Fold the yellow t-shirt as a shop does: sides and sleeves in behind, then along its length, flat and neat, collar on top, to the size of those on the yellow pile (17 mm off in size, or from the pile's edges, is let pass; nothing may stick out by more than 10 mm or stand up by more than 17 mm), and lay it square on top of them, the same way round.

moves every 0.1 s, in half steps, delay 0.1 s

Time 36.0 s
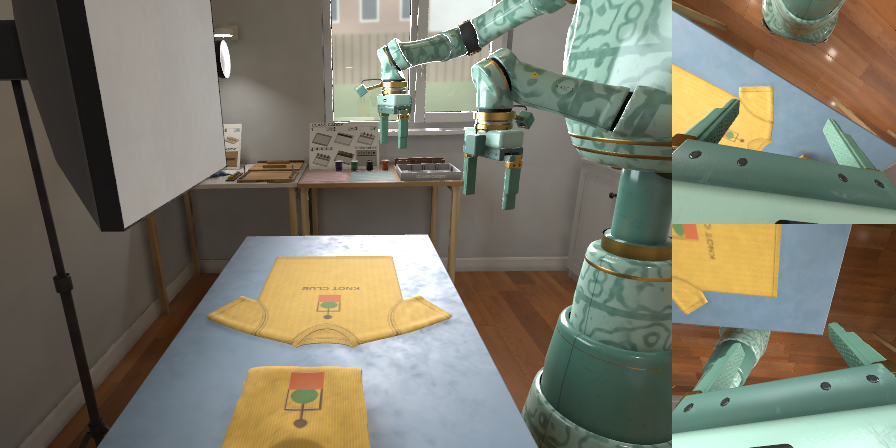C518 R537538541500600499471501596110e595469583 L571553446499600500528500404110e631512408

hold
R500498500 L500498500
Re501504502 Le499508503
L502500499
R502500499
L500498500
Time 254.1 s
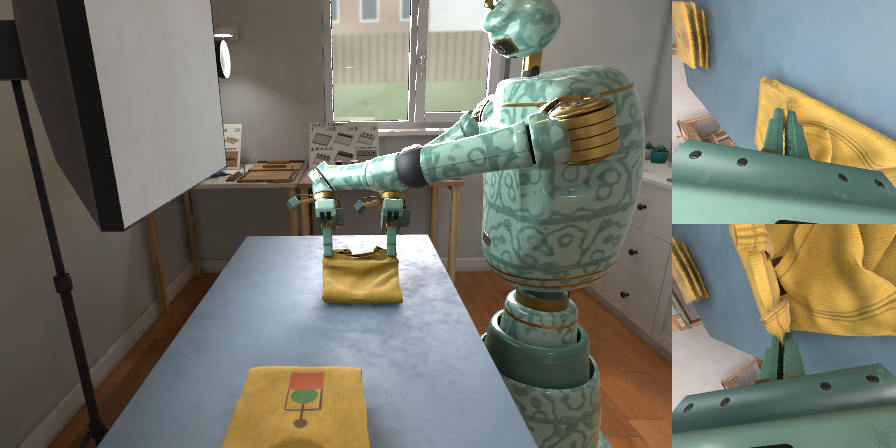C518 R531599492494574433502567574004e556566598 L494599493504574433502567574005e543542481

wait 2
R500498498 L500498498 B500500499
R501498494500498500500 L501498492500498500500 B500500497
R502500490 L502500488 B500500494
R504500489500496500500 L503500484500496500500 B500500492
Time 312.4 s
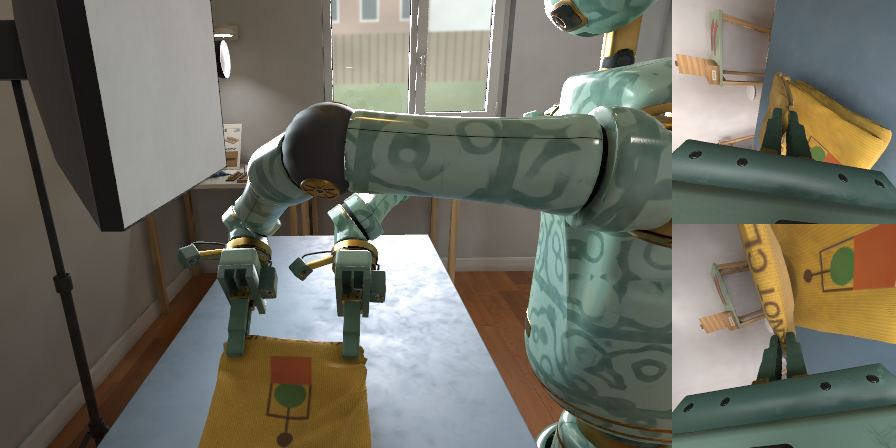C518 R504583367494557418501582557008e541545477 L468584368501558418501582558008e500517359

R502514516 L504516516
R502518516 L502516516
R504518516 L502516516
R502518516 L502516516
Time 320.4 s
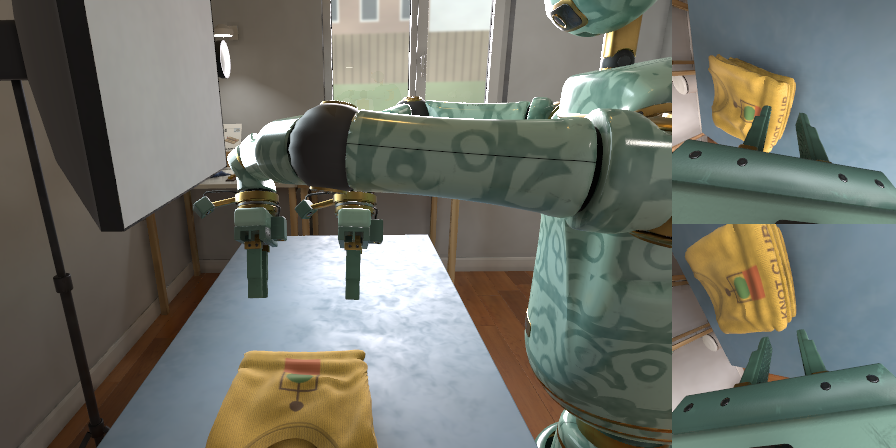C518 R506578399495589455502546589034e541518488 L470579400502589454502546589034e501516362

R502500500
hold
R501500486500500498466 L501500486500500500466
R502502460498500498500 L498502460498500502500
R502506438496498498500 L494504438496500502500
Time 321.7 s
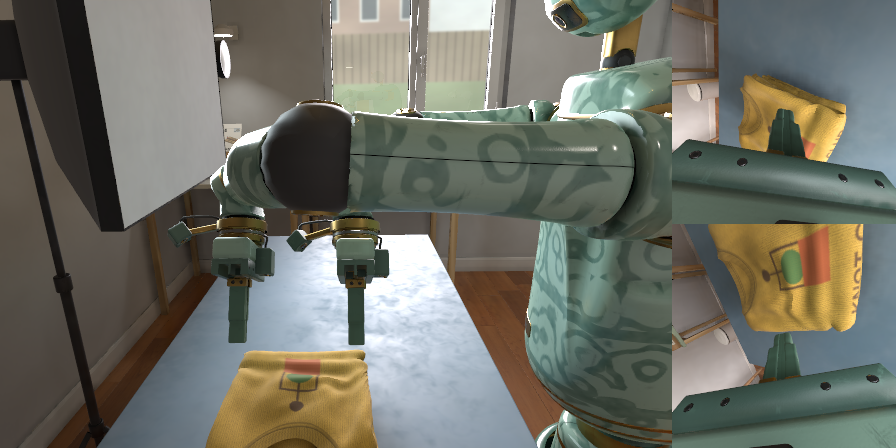C518 R507582369499586449503551586000e535523462 L468582370499586449502551586000e498516334

R500520438498500500500e498518442 L500520436
R500518438 L498518438498500500500
R500518438496500502500 L500518438498500500500
R501518452 L501520452498500500500
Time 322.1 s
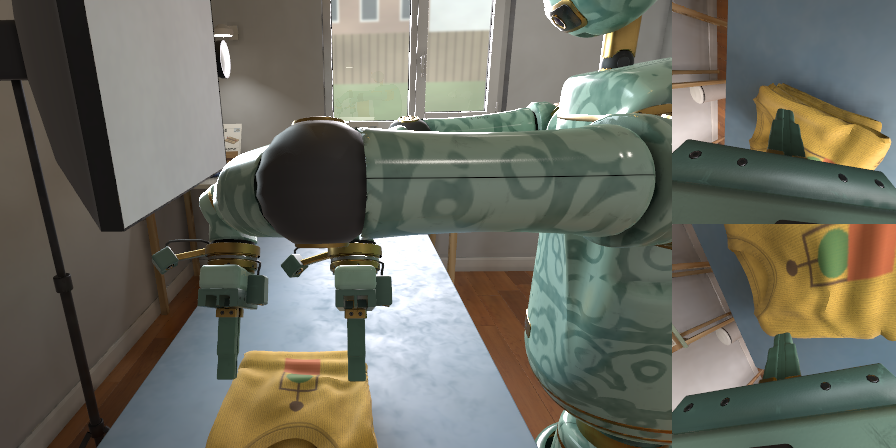C518 R506586356499585448502552585000e535528449 L467587357499585448502552585000e500519322

R500520478 L502520478
R500522496 L500520496
R500522502500500500500 L500522502
R502522502 L500522500
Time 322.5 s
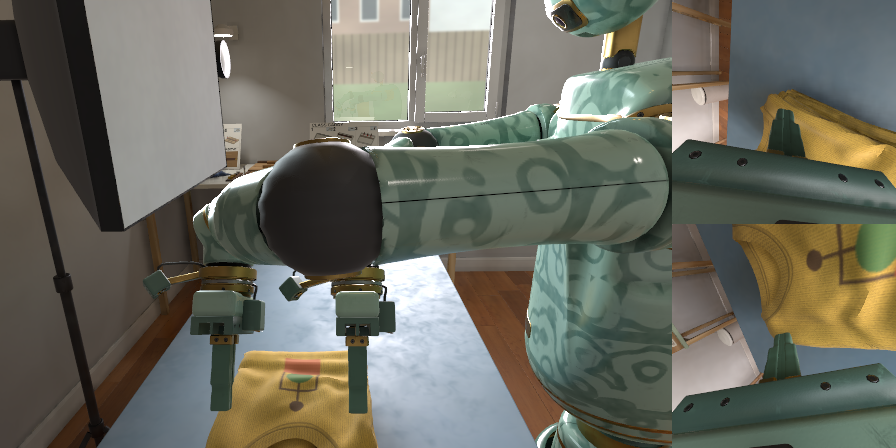C518 R506591351499585447502553585000e535531445 L467591352499585447502553585000e500522321

R502522500 L500520500
R500520500 L502522500
R502522500 L502522502
R502516502 L502516502
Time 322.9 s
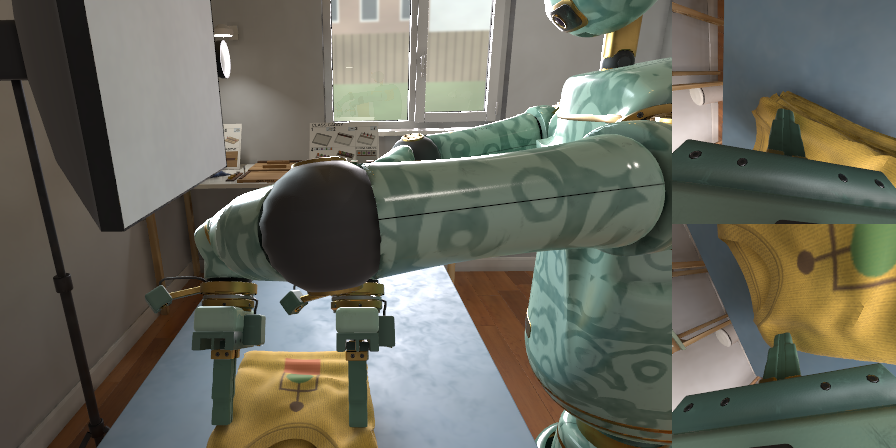C518 R506595351499585447502553585000e536534445 L467596352499585447502553585000e500525321

R500508502 L500508500
hold
hold
hold
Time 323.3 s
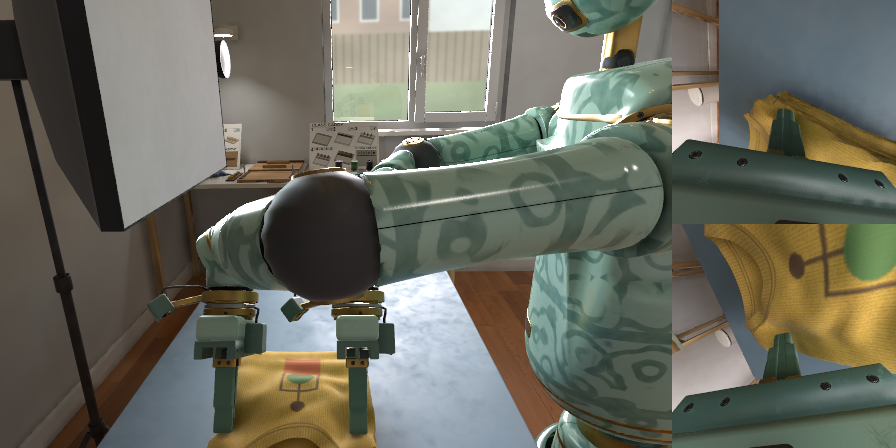C518 R506597351499585447502553585000e536535445 L467598352499585448502552585000e500526321

hold
L500498502
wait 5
R500504500 L500502500
R500508500 L500506500
R502510500 L500508500
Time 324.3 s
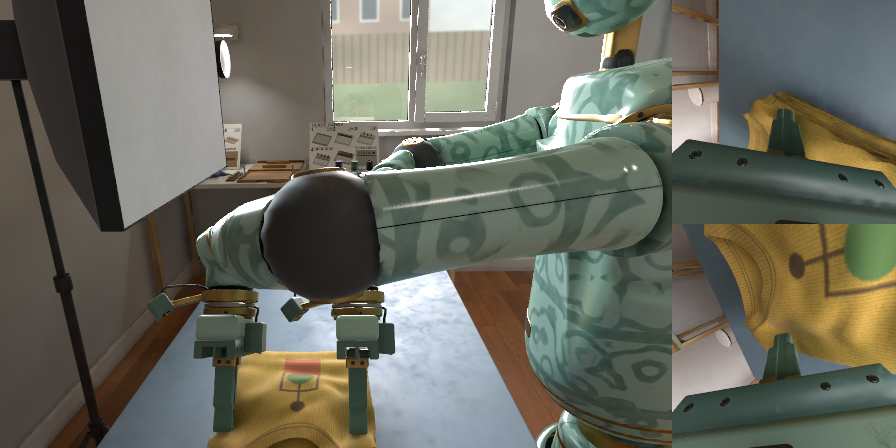C518 R506597351499585447502553585000e536535445 L467598353499585448502552585000e500526322

R500510502 L500508500
R500510502
hold
hold
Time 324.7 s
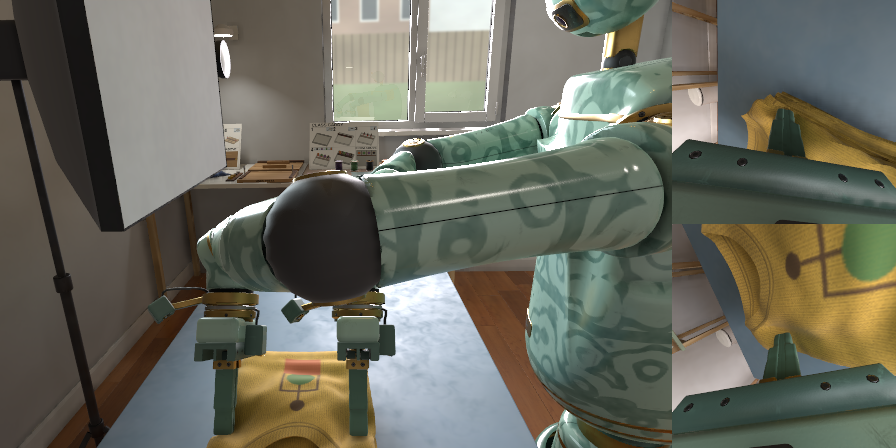C518 R506597351499584446502554584000e536536445 L467599353499585447502553585000e500527322

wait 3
R500500500 L500494500
R500490500 L502482500
R500482500 L502474498
R500476502502500500500 L500470498498500502500
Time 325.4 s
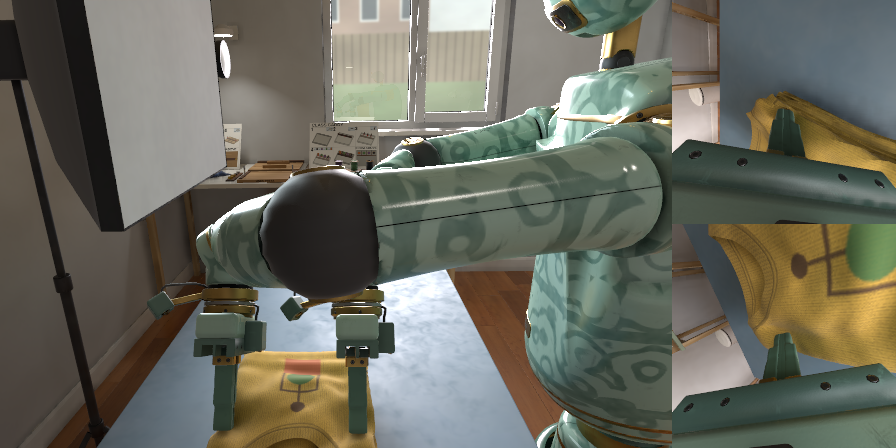C518 R506596351499585447502553585000e536534445 L467596352499585448502553585000e500525321

R500472502 L500470502
R500470504 L501470506
R501470506 L503470506
R501470510 L503470510
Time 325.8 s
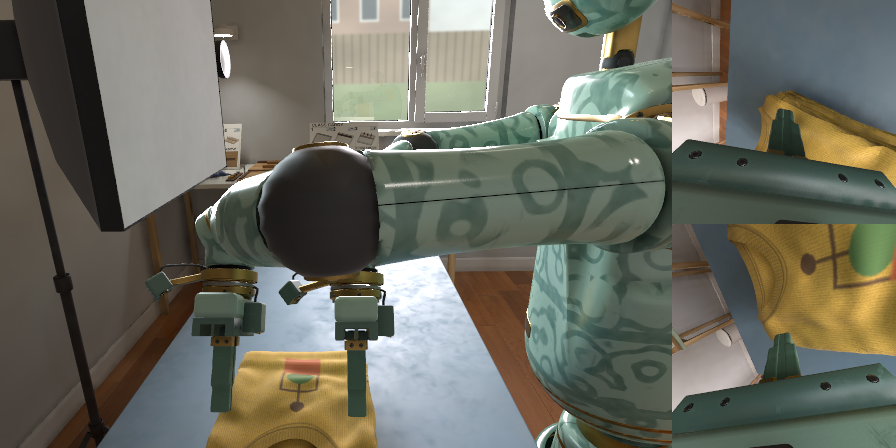C518 R506590352499585448502552585000e535531446 L467591353498585447502553585000e500522321

R501474528502500500500e494472523 L503474528502500500500
R503476548506500499500 L501478548506500499500
R502478558506500499500 L502478560506500499500
R502480560506500499500 L504480560506500499500
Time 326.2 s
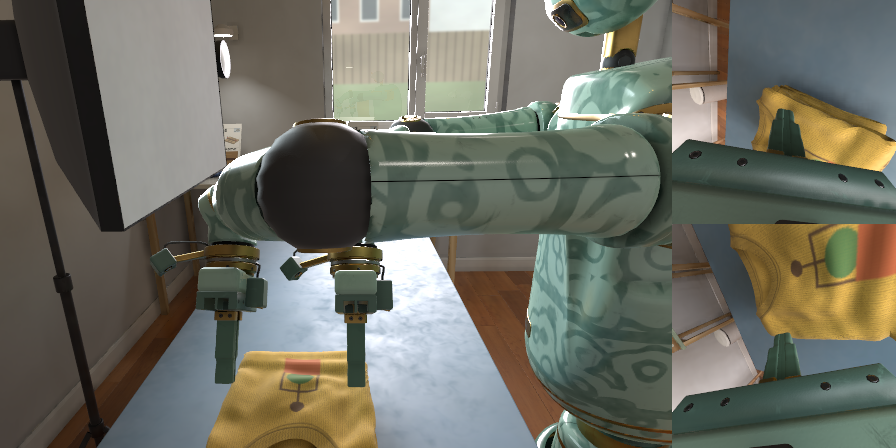C518 R506585359499587450502550586000e534526451 L467585360498586449502551586000e500518325

R502480558506500499500 L504480558506500499500
R503482556506500499500 L502480558508500499500
R504484558508500499500 L502484560508500499500
R504488562508500499500 L504490562506500499500
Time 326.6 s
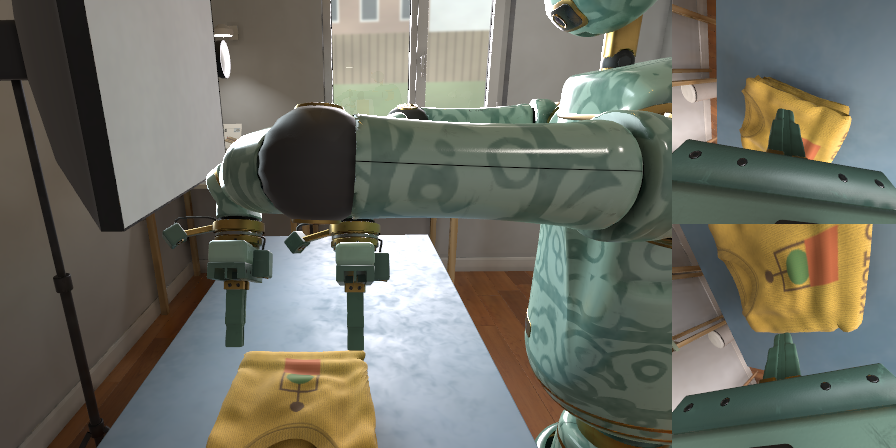C518 R506581373499589454502546589000e535520464 L468581374499589454502546589000e498515336

R502492562506498499500 L502492562506500501500
R502492562506498499500 L502492562506500501500
R502492562508500499500 L504492560506500499500
R501492556 L503492556506500499500
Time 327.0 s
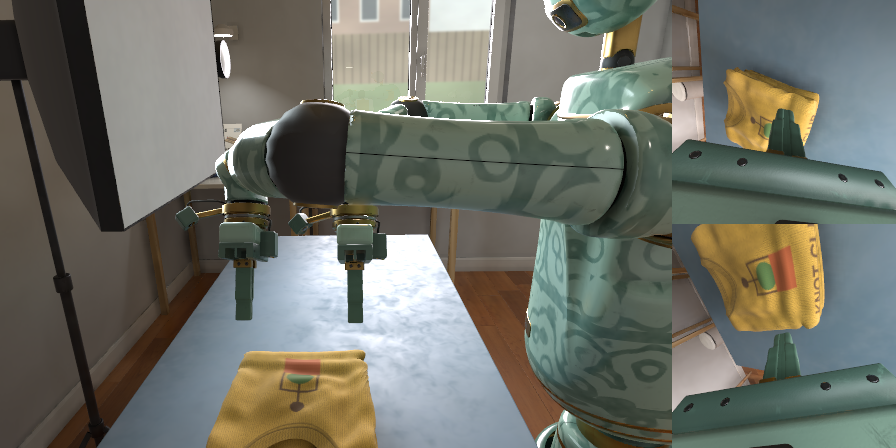C518 R507579387499591458502542591000e537516475 L468579388499590457502543590000e498515347

R501496536504500500500 L501494536
hold
R502500500
hold
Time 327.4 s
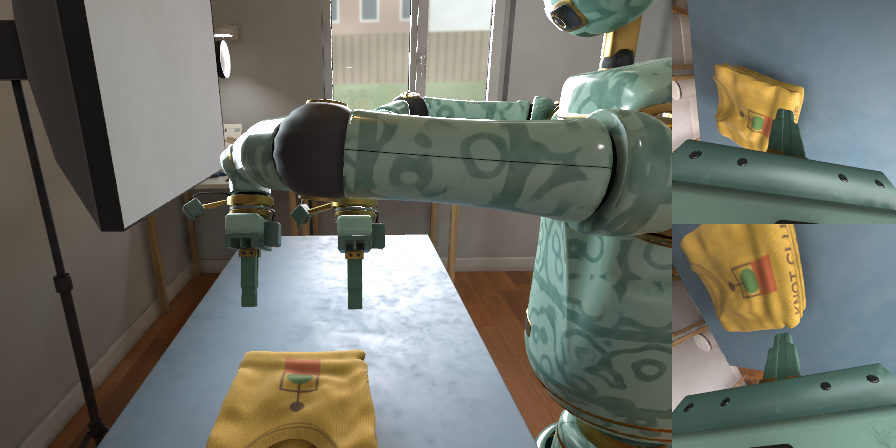C518 R507578391499592460502540592000e538516478 L468579392499591459502541591000e499515350

hold
hold
hold
R500500500
hold
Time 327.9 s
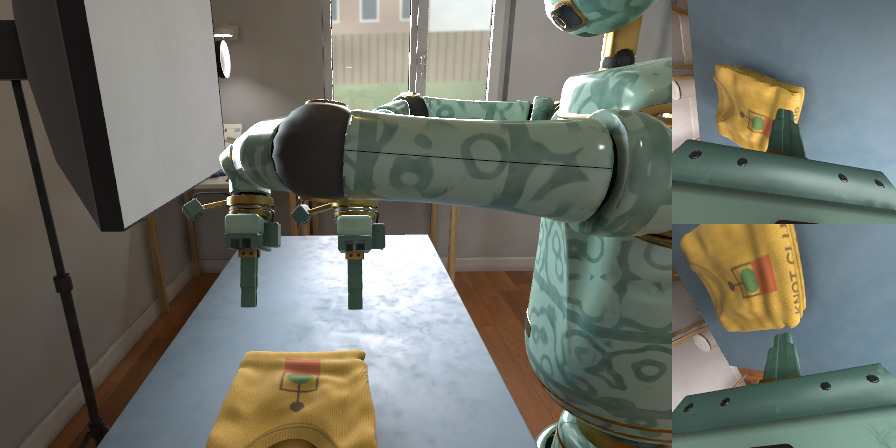C518 R507579391499592460502540592000e538516478 L468579392499591459502541591000e499515350

hold
hold
R512488523502500500540 L507490515504500500540
R522480546504500500540 L515480531506500499540
R526476558506500499540 L518474538506500501540
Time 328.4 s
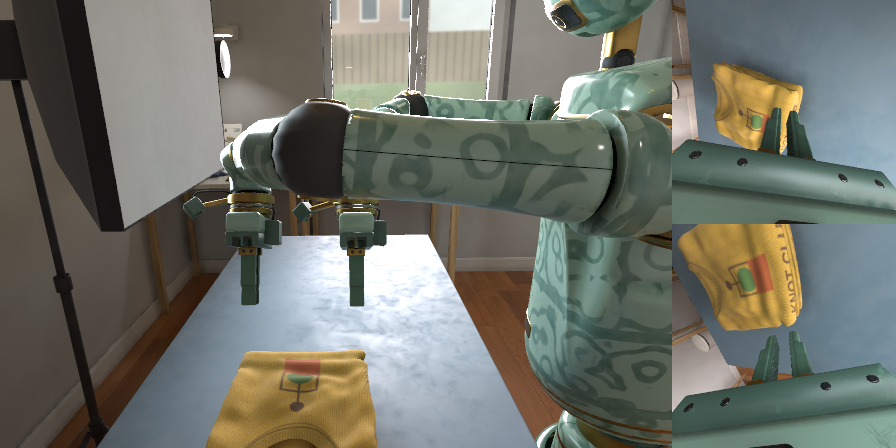C518 R509576396499592461502539592040e539513482 L469577395499592461502539592039e499514352

R526478558506500499540 L518476538506500501540
R525476556506500499540 L517478535506500499540
R525476556506500499530 L517476534506500499532
R525476556508500499500 L518474536508500499500
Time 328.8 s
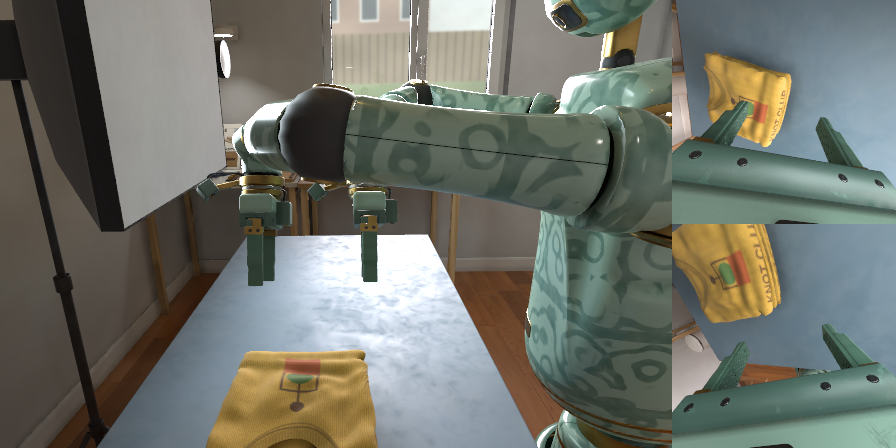C518 R513572407499594465502535593108e543509490 L472573402499593464502536593104e500512355

R525478556 L518476536508500499500
R525478556506500499500 L518476536506500499500
R525476556508500499500 L518476536506500499500
R525476556 L515476535506500501500
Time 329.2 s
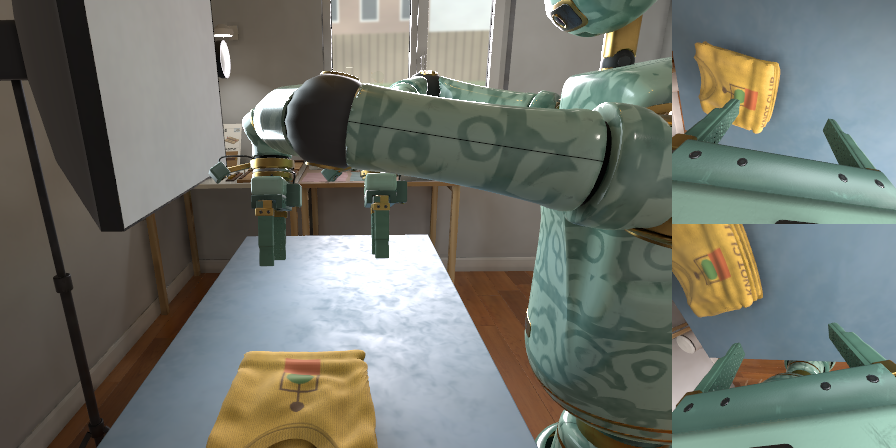C518 R519567420499595470503531595110e551503501 L476567411499595470502530595110e501509360

R525476554506500499500 L515476535506500501500
R525478556508500499500 L518476536506500499500
R525478552 L517478535506500499500
R515486533504498498500 L510486521
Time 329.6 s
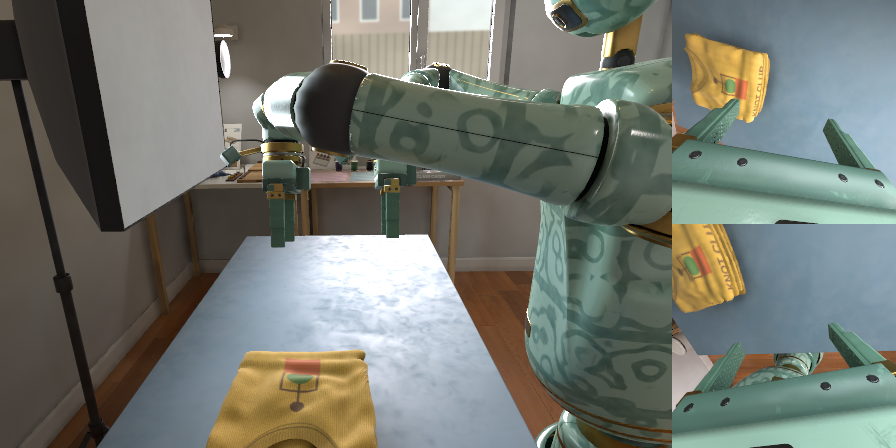C518 R525562432499596473503527596110e560500510 L479562419499596474502526596110e503506364

hold
R500500498502500500500 L500500498
hold
R502498500
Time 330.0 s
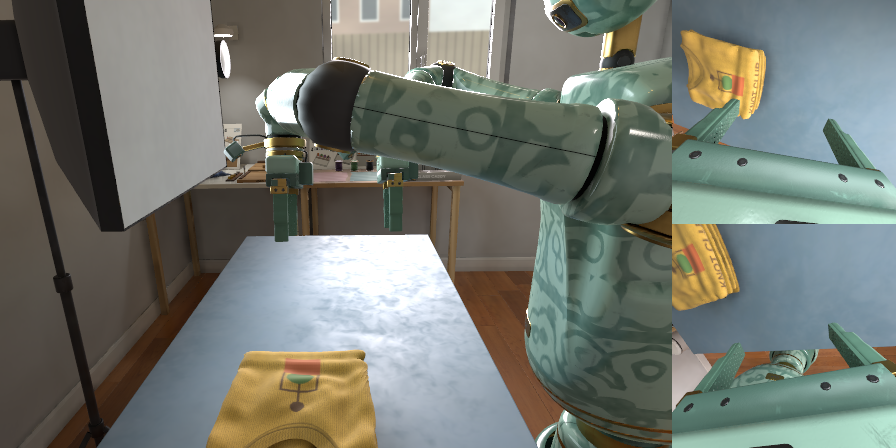C518 R525562433499597474502526597110e561499510 L480562419499597474502526597110e503506365

hold
hold
hold
hold
